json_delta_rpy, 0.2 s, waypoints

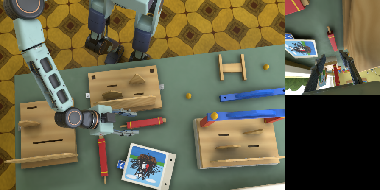R 498 289 115, -33 60 -73, -85 -52 -4, 57. Camera 634 395 1194, -23 -10 -97, -42 91 0

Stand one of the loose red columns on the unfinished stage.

{"arm": {"position": {"x": -6.3, "y": -0.7, "z": -22.0}, "rotation": {"roll": 1.4, "pitch": 2.9, "yaw": 0.5}}}
